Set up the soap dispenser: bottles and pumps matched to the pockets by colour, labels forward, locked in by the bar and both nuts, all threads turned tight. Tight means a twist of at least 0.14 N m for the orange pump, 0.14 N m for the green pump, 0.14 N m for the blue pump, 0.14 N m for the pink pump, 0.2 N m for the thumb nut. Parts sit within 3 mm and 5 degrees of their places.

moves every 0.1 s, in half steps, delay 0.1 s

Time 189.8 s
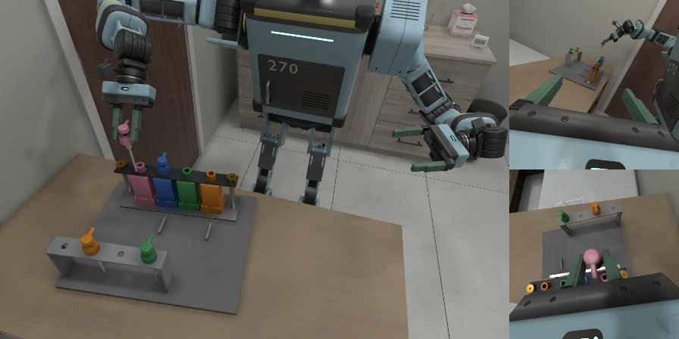C543 R422623402491574434401500512031e397577507 L591629402401507492491491599110e655652478

R497502536
R500502515
R499500504
hold
hold
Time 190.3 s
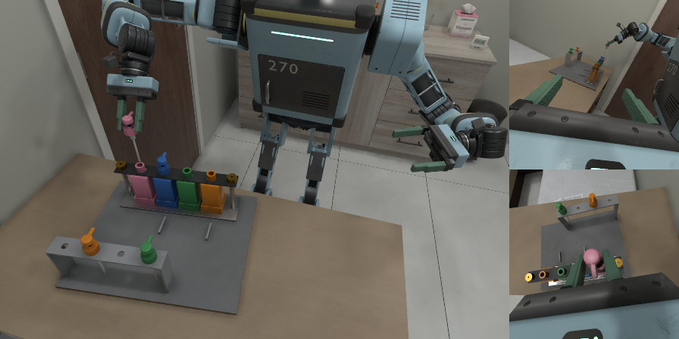C543 R422624410491575434401499512031e396581517 L591629402401507492491491599110e655652478

hold
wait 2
R499510498500496500500
R497520497502494499500e499498498
R497538497e499500498
R499552498e498508499
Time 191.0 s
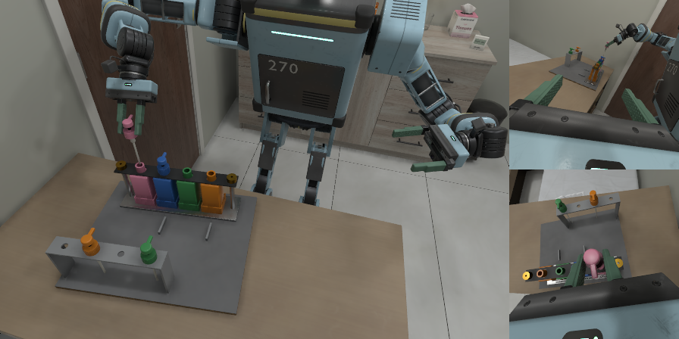C543 R421627409493575434400500510031e396581516 L591629402401507492491491599110e655651478

R500566500e497514497
R500570500e498514492
R500566500
R500560500499500498500
R500544500
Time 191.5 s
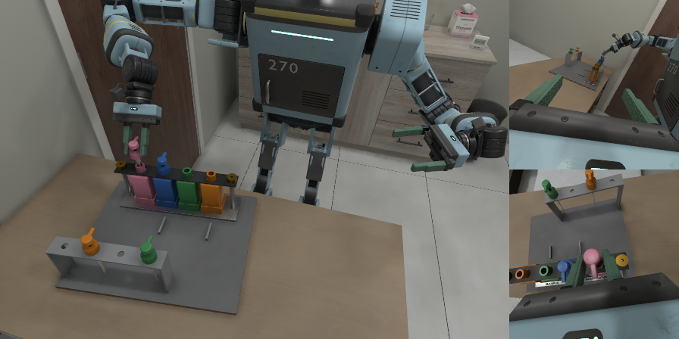C543 R421645409493575434400500510031e396584514 L591629402401507492491491599110e655651478

R501524502
R502512501
hold
R500500500
hold
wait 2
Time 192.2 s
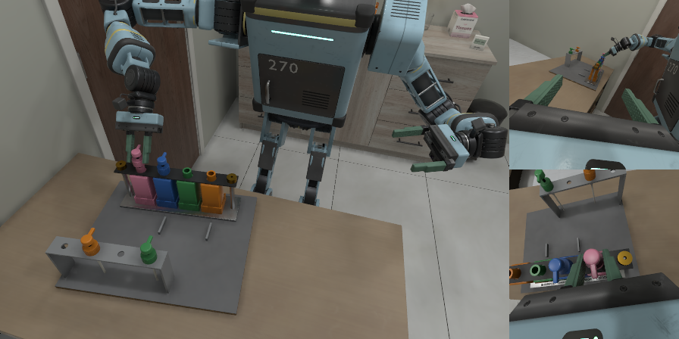C543 R421650409494575434400500510031e395586513 L591629402401507492491491599110e655651478

hold
R498504501
R498508499
R498510501
R500510500
R500510500
R500500500
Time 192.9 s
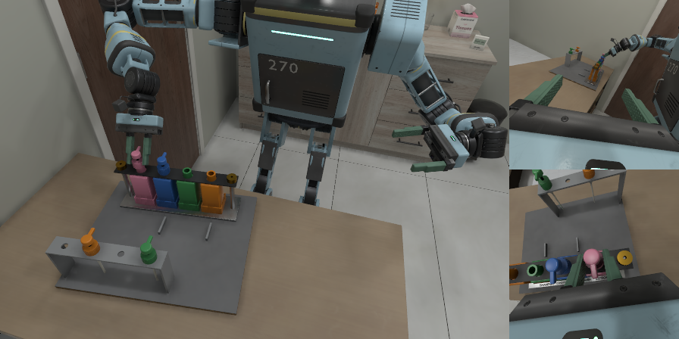C543 R421651409494575434400500510031e395586512 L591629402401507492491491599110e655651478

hold
hold
hold
hold
hold
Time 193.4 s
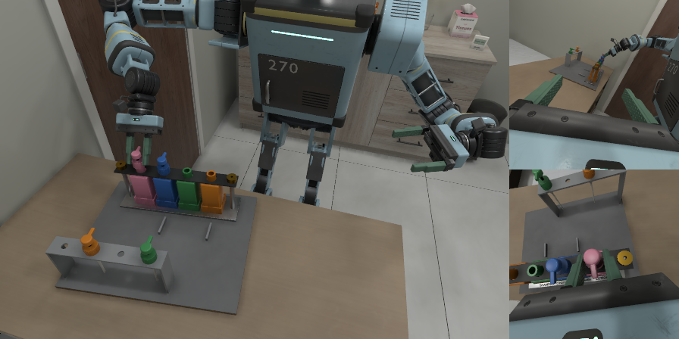C543 R421651409494575434400500510031e395586512 L591629402401507492491491599110e655651478

hold
R498500501
hold
R499500498
R501500498
R504500499
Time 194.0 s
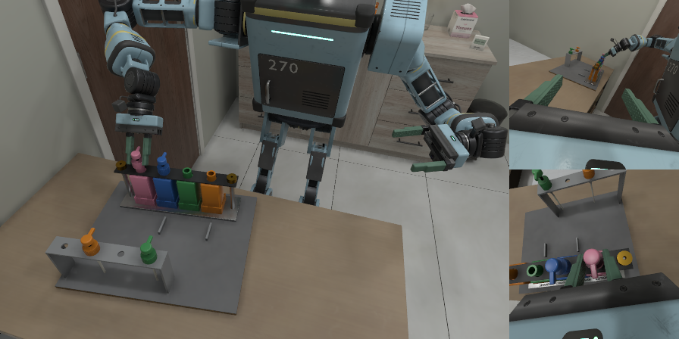C543 R421651409494575434400500510031e395586512 L591629402401507492491491599110e655651478

R504502501
hold
R501500504
hold
R499500502
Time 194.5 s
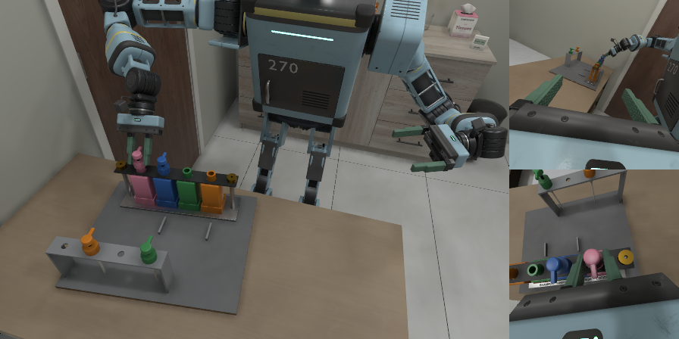C543 R421651409494575434400500510031e395586512 L591629402401507492491491599110e655651478

R496500501
hold
R498500499
R499500496
hold
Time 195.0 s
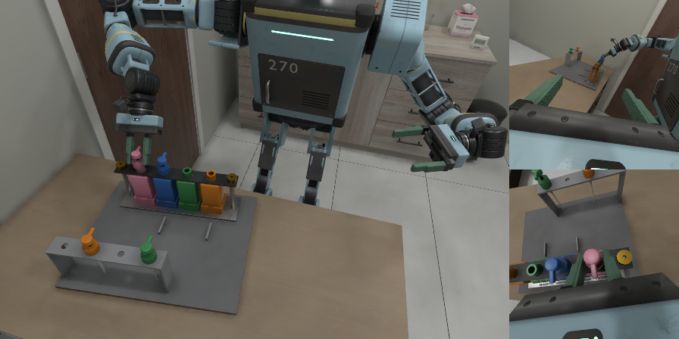C543 R421651409494575434400500510031e395586513 L591629402401507492491491599110e655651478

R501502498
hold
R501504502
R499506502
R501508502
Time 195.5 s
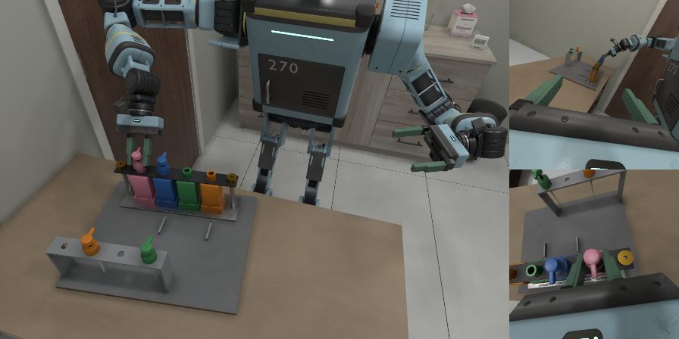C543 R421652409494575434400500510031e395586512 L591629402401507492491491599110e655651478

R500506500
hold
R500502500500500500500
hold
hold
R498502501500500500514
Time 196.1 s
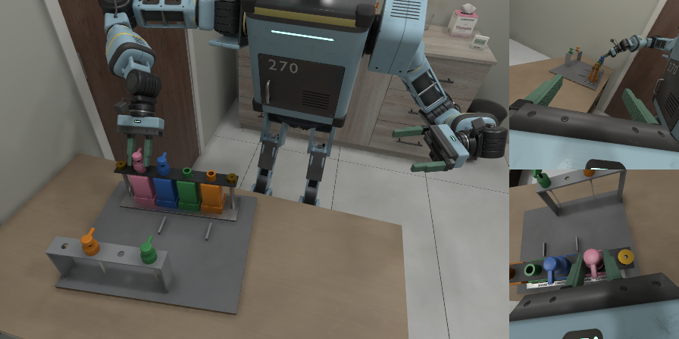C543 R421653409493575434400500510031e395587512 L591629402401507492491491599110e655651478

hold
R499502498
hold
hold
R500500500504498499500
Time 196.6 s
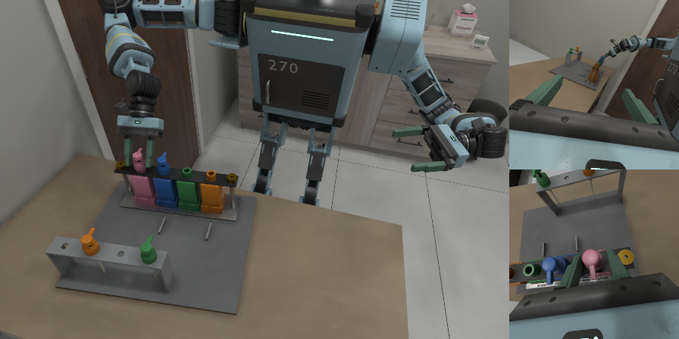C543 R421653409493575434400500510045e395587512 L591629402401507492491491599110e655651478

R501500502508496500500
R501500502515492502500
R500500500522488505500e501490479
R500498500526484504500
R501498502528482503500
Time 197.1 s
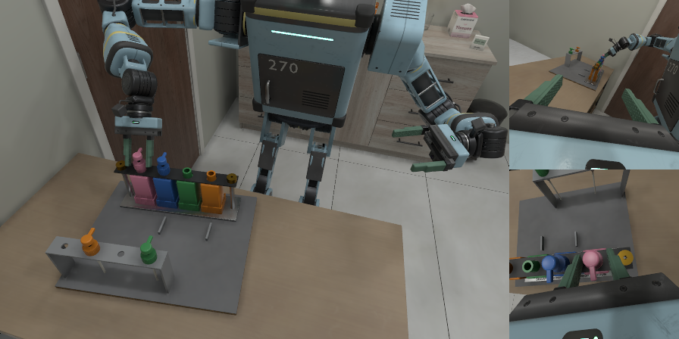C543 R421653409496581442400497504045e396585509 L591629402401507492491491599110e655651478

R501498502530482505500
R501500504532482504500
R501500502530482505500
R499500502530482505500
R499500504530482505500
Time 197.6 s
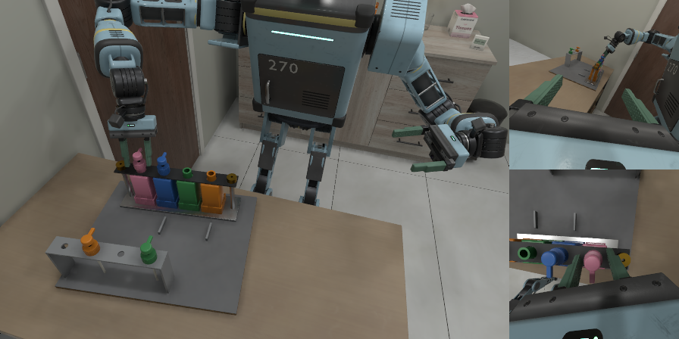C543 R421653410501594467401496485045e397580498 L591629402401507492491491599110e655651478

R499500502530482505500
R499500502528484505500
R499500502526486504500
R499500502519490503500
R498502501511494503500
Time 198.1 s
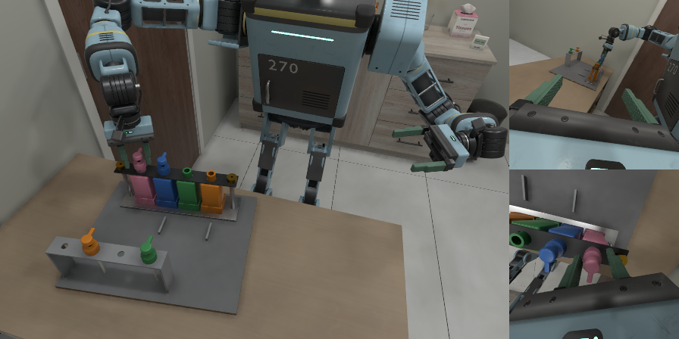C543 R421653410500600494405498469045e401577486 L591629402401507492491491599110e655651478

R500502500504496501500
R500500500
R500498500500500500500
hold
R500500500
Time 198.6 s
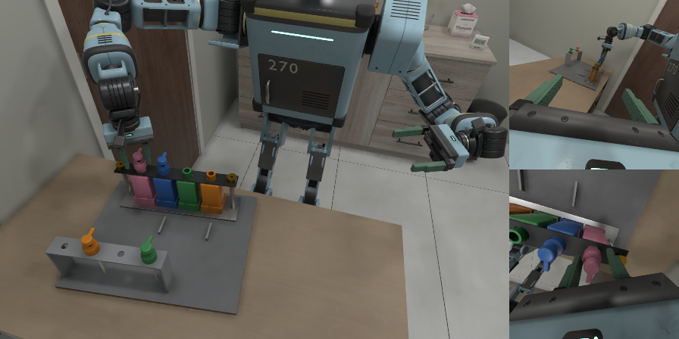C543 R421653411500600499406499466045e403577483 L591629402401507492491491599110e655651478

hold
hold
R502502501
R507504502500500500477
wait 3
R500500500500504500500
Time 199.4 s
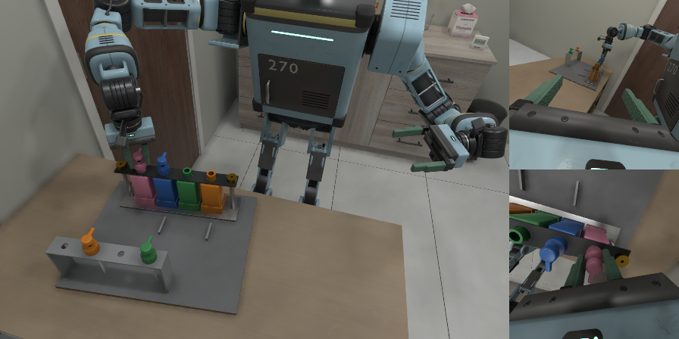C543 R422653411500600499406499466031e403577483 L591629402401507492491491599110e655651478

R500500500500528500500
R500500500500554500500e502492499
R500500500500580500500
R500500500500598500500
R498500501500606500500e501496498
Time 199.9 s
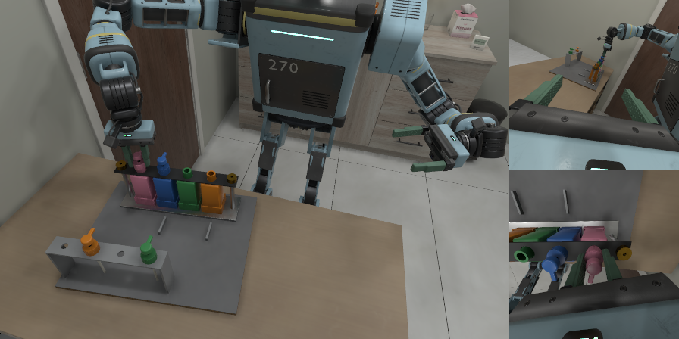C543 R422653411500600499400500503031e403576483 L591629402401507492491491599110e655651478

R498500501500606500500
R500500500500604500500e503488497
R500500500500606500500
R500500500500606500500
R500500500500606500500e498510501
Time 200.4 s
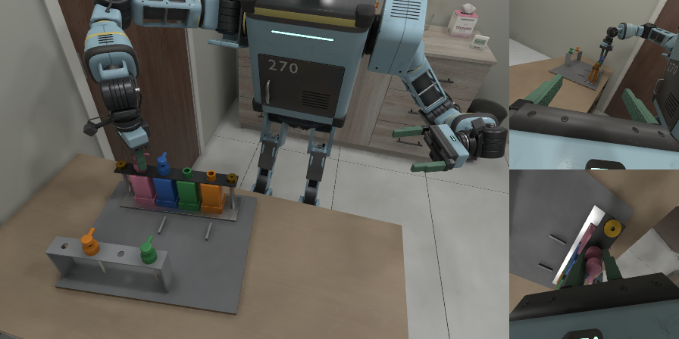C543 R422653411500600499449501586031e403574482 L591629402401507492491491599110e655651478

R500500500500606500500
R500500500500606500500
R500500500500606500500
R500500500500604500500
R500500500500590500500
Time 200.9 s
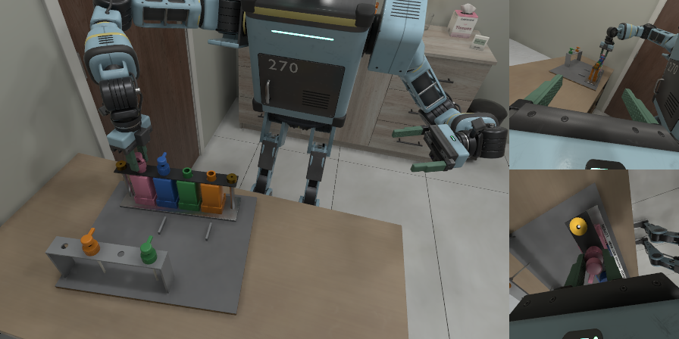C543 R422653411500600499545501589031e403576482 L591629402401507492491491599110e655651478

R500500500500568500500e502490499
R500500500500538500500
R500500500500512500500
hold
hold
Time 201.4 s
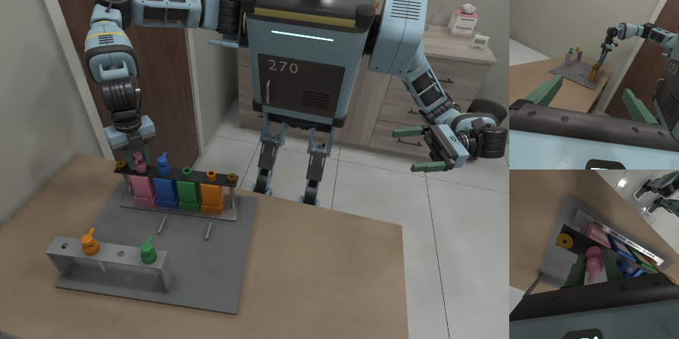C543 R422654411500600499583500555031e403575482 L591629402401507492491491599110e655651478

R500500500500500500537
hold
hold
hold
hold
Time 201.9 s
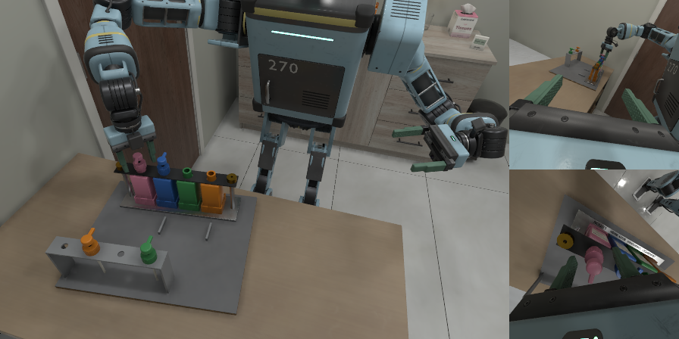C543 R422654411500600499584500555068e403575482 L591629402401507492491491599110e655651478

hold
R500500500500496500500
R500500500500472500500
R500500500500444500500
R500500500500420500500
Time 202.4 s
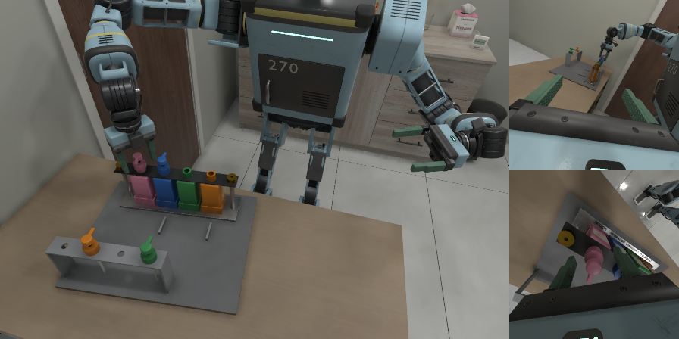C543 R422654411500600499575500567068e403575482 L591629402401507492491491599110e655651478

R500500500500402500500
R498500501501394502500e500502500
R498500501500392500500
R502498499500392500500
R500502500500392500500e499504502
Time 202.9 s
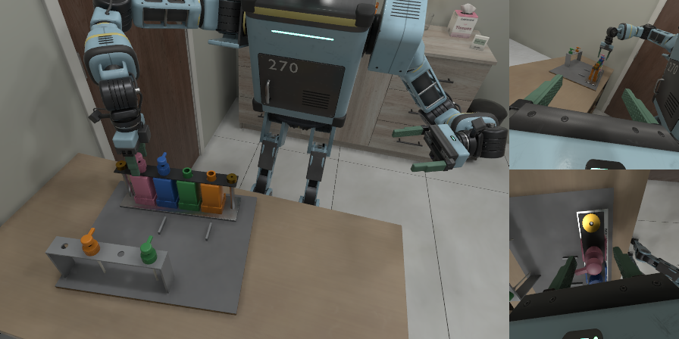C543 R422654411500600500490500599068e403576483 L591629402401507492491491599110e655651478

R500500500500392500500
R500500500500392500500
R500500500500392500500e499502502
R500500500500392500500
R502498499500392500500
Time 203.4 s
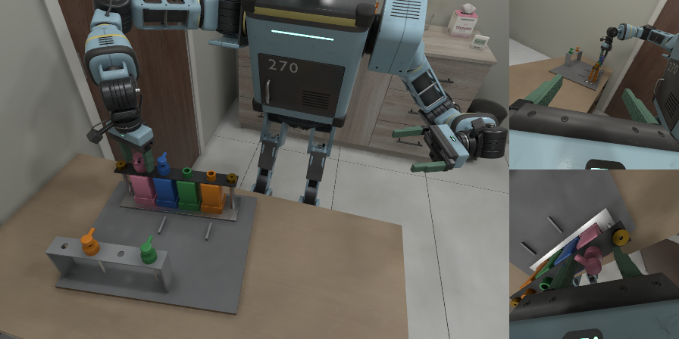C543 R422654411500600500409500542068e402578483 L591629402401507492491491599110e655651478

R500500500500394500500
R500500500500392500500e499500502
R500502500500392500500
R500500500500392500500
R500498500500392500500e500502500
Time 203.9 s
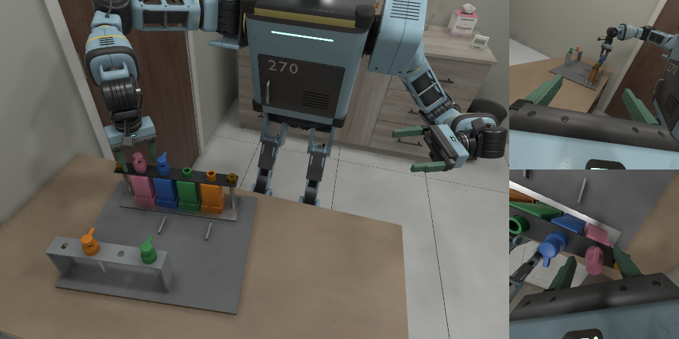C543 R422654411500600499417499444068e402579483 L591629402401507492491491599110e655651478

R500500500500392500500
R499500498500392500500
R500502500500392500500e500502500
R500500500500394500500
R500498500500392500500
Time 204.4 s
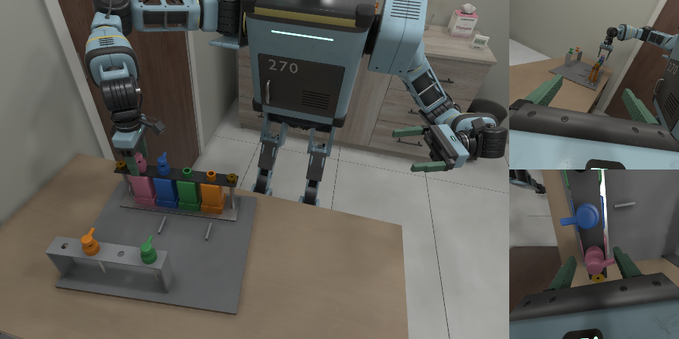C543 R422654411500600499504499400068e402580483 L591629402401507492491491599110e655651478

R498502501500392500500
R500500500500390500500e500500500
R500500500501392502500
R500498500501392502500
R501502502502394499500
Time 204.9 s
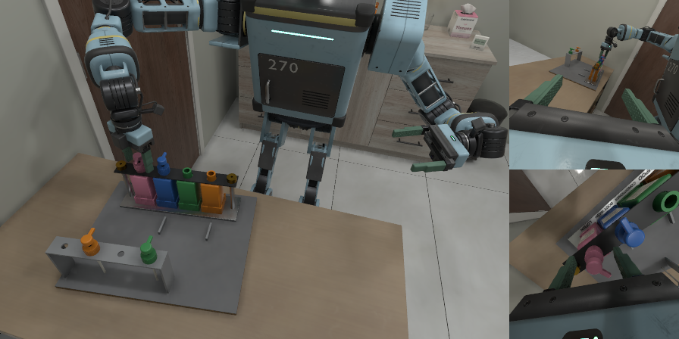C543 R422653411499600499588500452068e402581484 L591629402401507492491491599110e655651478

R500500500500410500500e500498500
R500500500500430500500
R500500500500462500500
R499500498500488500500
hold
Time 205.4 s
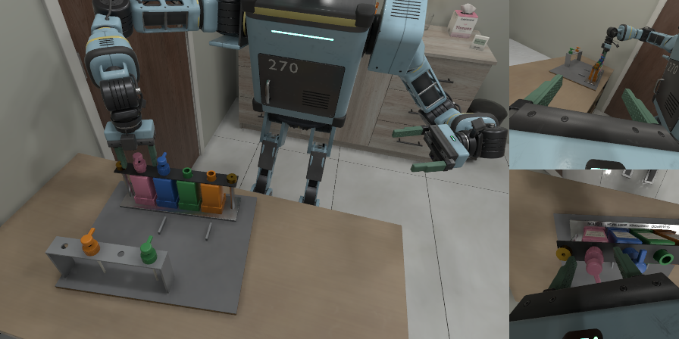C543 R422654411500600499599500513068e402581484 L591629402401507492491491599110e655651478

R500500500500500500460
R501500502500500500460
R500500500500500500461
hold
hold
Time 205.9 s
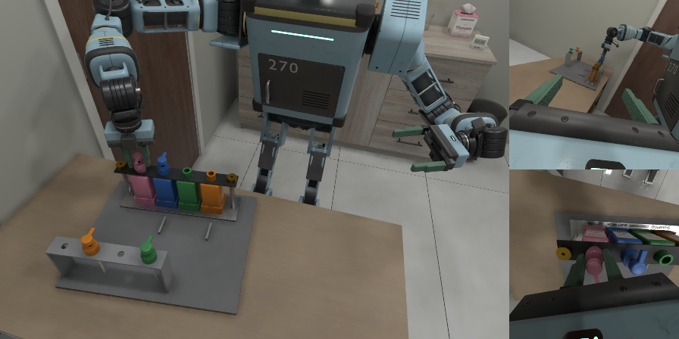C543 R422654411500600499599500513031e402581484 L591629402401507492491491599110e655651478

hold
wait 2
R500500500500528500500
R500500500500558500500
R500500500500584500500
R500500500500600500500e501494498
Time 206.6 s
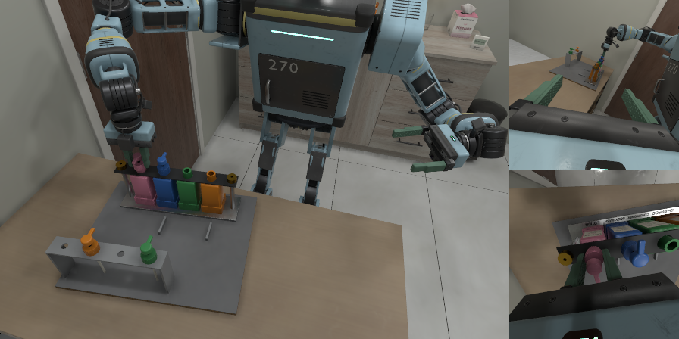C543 R422654411500600500599500484031e402581484 L591629402401507492491491599110e655651478

R500500500500606500500
R500500500498608501500
R500500500498608501500e500498500
R500500500500608500500
R500500500500608500500e501496498
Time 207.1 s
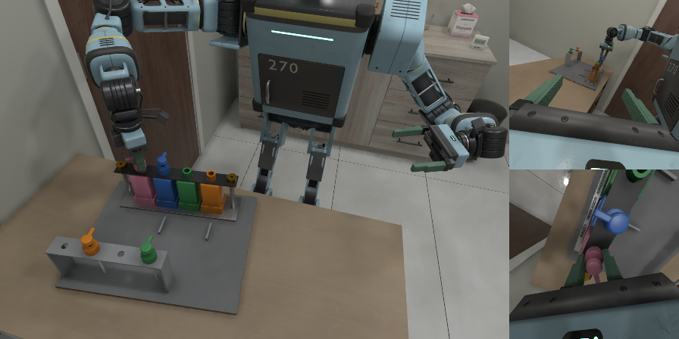C543 R422654411500600499539500408031e402581483 L591629402401507492491491599110e655651478

R500500500498608501500
R500500500498608501500e501494498
R500500500500608500500
R498500501500608500500
R498500501500606500500e501492502
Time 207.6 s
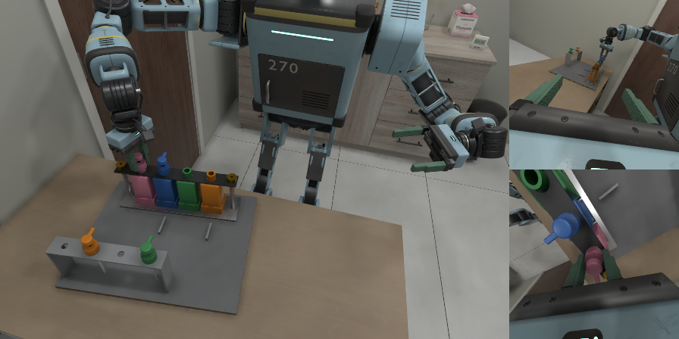C543 R422654411500600500442500419031e402580483 L591629402401507492491491599110e655651478

R500500500500610500500
R500500500500610500500
R500500500500608500500
R500500500500608500500e501494498
R500500500501608502500
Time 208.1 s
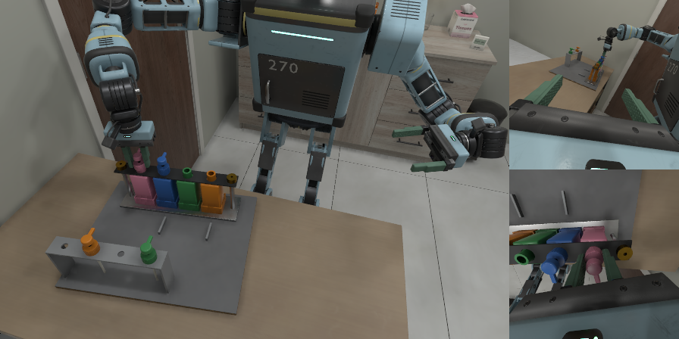C543 R422654411500600499400501508031e402579483 L591629402401507492491491599110e655651478

R500500500501606502500
R498500501500608500500e502492499
R498500501500608500500
R500500500500606500500
R500502500501608502500
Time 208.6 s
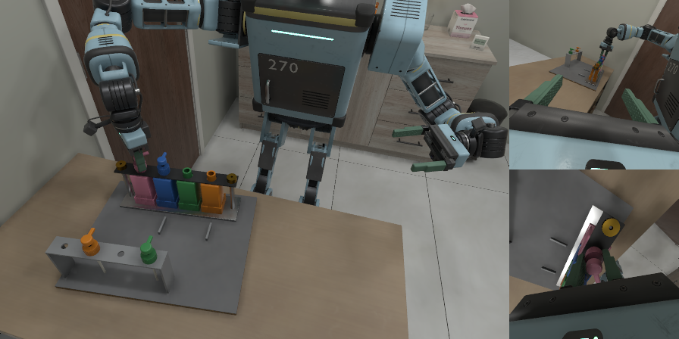C543 R422654411500600499454501589031e403577483 L591629402401507492491491599110e655651478

R500500500500610500500e503492495
R500500500500610500500
R500500500500608500500
R500500500500604500500
R500500500500590500500e502492499
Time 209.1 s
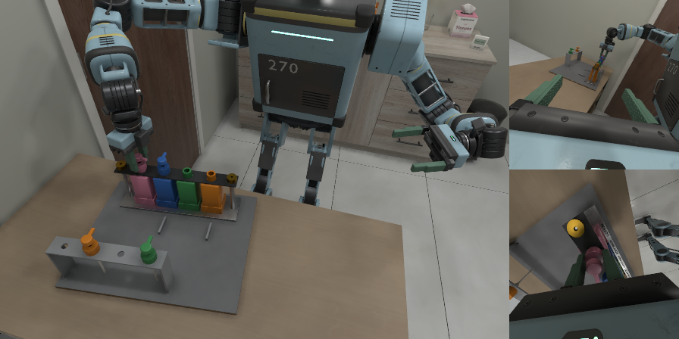C543 R422654411500600499553501585031e403576482 L591629402401507492491491599110e655651478

R500500500500568500500
R500500500500538500500
R500500500500512500500
hold
hold
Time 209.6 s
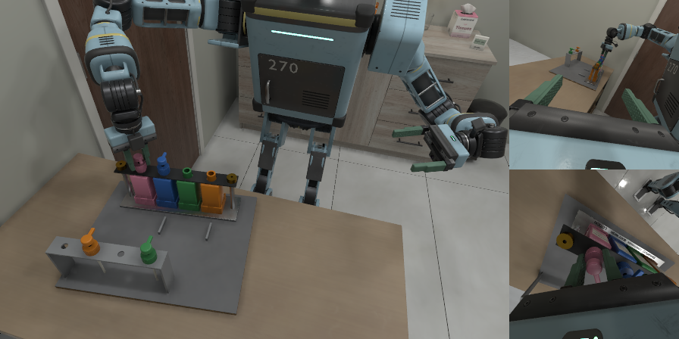C543 R422654411500600499583501556031e403575482 L591629402401507492491491599110e655651478

R500500500500500500537
hold
hold
hold
hold
hold
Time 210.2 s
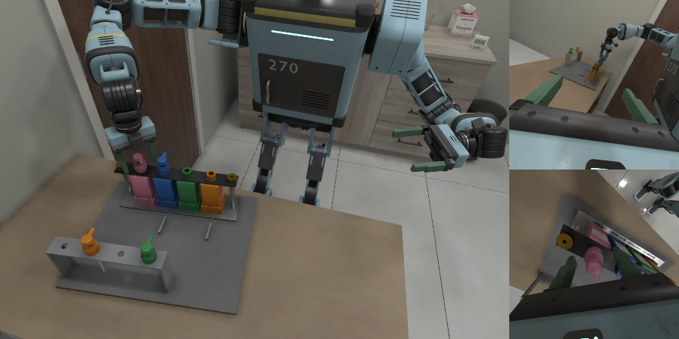C543 R422654411500600499583501556068e403575482 L591629402401507492491491599110e655651478

R500500500500486500500
R500500500500460500500
R500500500500432500500
R500500500500408500500e500500500
R500500500500396500500
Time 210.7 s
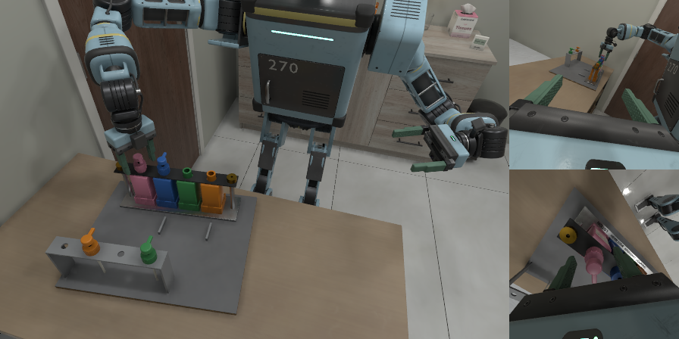C543 R422654411500600499563501578068e403576482 L591629402401507492491491599110e655651478

R500500500500392500500
R499502502500392500500
R500500500500392500500
R500500500501392502500e500500500
R500500500501392502500
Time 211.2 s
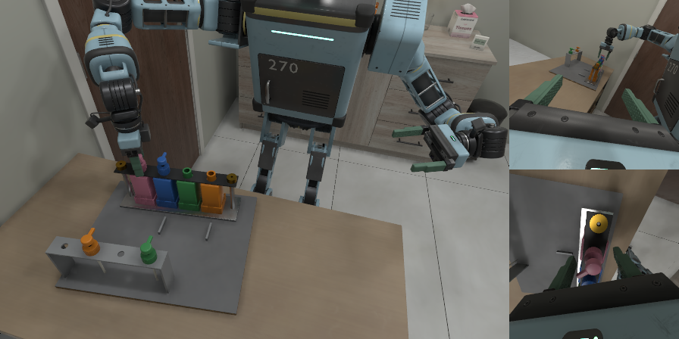C543 R422654411500600499468501595068e402578483 L591629402401507492491491599110e655651478

R502498499500392500500
R500500500500392500500e500502500
R498500501500392500500
R499500498500392500500
R500502500500392500500
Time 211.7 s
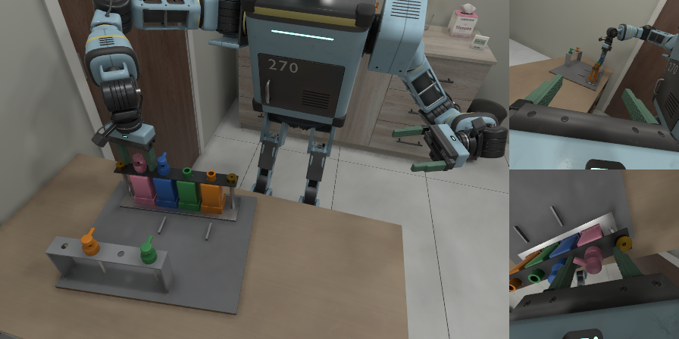C543 R422654411500600499402500522068e402578483 L591629402401507492491491599110e655651478

R500500500500392500500e500500500
R500500500500392500500
R502500499500392500500
R500500500500392500500
R500498500500392500500e499500502
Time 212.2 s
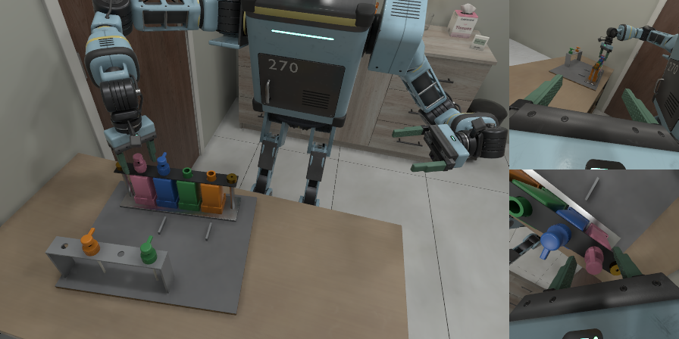C543 R422654411500600499431499428068e402580483 L591629402401507492491491599110e655651478

R500500500500392500500
R500500500500390500500
R500500500500394500500e500500500
R500502500500394500500
R500500500500392500500
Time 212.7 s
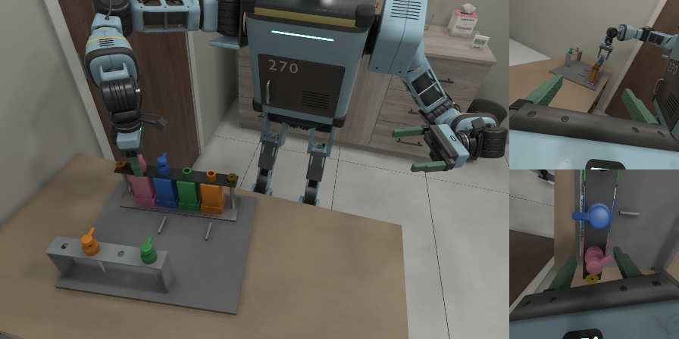C543 R422654411500600499526499403068e402581483 L591629402401507492491491599110e655651478

R500500500501390502500
R500500500501390502500e500498500
R500500500500392500500
R500500500500402500500
R498500501500420500500
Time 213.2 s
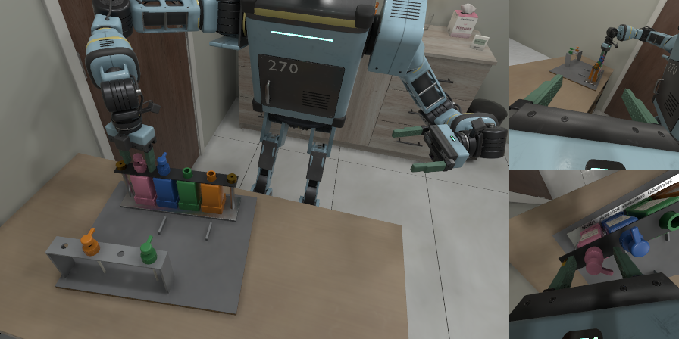C543 R422654411500600499596500472068e402581483 L591629402401507492491491599110e655651478

R500500500500446500500
R500500500500476500500
hold
hold
R500500500500500500460
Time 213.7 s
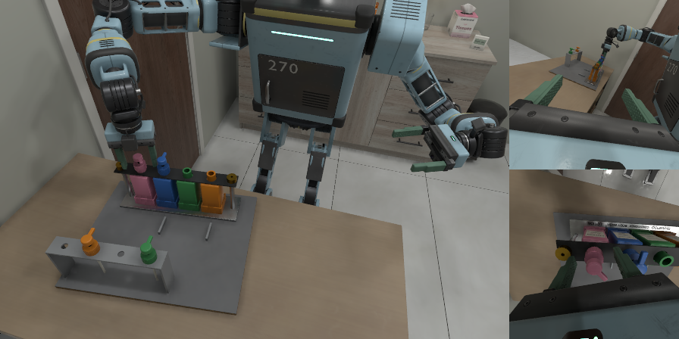C543 R422654411500600499599500514068e401582484 L591629402401507492491491599110e655651478

R500500500500500500460
R500500500500500500460
hold
hold
hold
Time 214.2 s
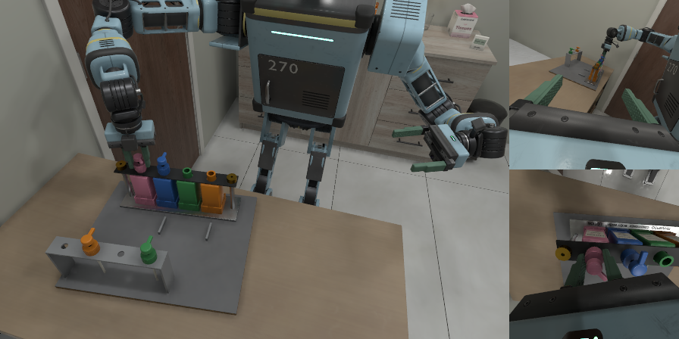C543 R422654411500600499599500514031e401582484 L591629402401507492491491599110e655651478

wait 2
R500500500500528500500e503492495
R500500500500560500500
R500500500500584500500
R500500500500600500500
R500500500500608500500e501494498
